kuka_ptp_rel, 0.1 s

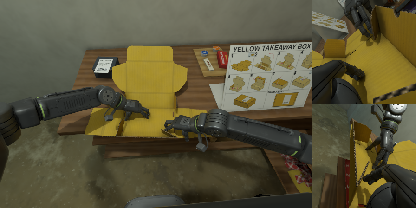R joints 33 58 -66 125 45 -42 11, 382 -111 855, 4 8 -100, 57 82 9, 81, tips 13 -10 103, 20 86 105, 6 89 105, -8 34 56, -18 33 50. L joints 69 35 -98 87 103 -38 -49, 487 54 832, 1 -4 -100, -7 100 -4, 81, tips 12 11 103, 20 -89 104, 5 -90 104, -8 -33 56, -17 -32 51. Torso joints 758. Base. Head -5 53. Camera 121 -5 1420, 60 -5 -80, -8 -100 0

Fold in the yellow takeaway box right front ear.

R: PTP_REL {A1 2.11, A2 1.90, A3 1.15, A4 -0.20, A5 7.95, A6 -0.71, A7 -1.92}
R: SET_index({index_x -1.5, index_y -0.2, index_z 1.4})
L: GRIP(73.5)
L: SET_thumb({thumb_x -0.7, thumb_y 1.5, thumb_z 0.0})
